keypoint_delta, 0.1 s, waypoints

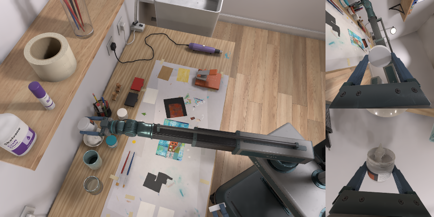R -371 1077 495, -98 17 14, -14 -1 -99, 66. L 230 1036 111, -26 0 97, 25 -97 7, 65. Camera 1252, 1 88 48, 100 -1 0

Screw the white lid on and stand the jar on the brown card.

R504511499504522491506523509 L500500501498509498502490500
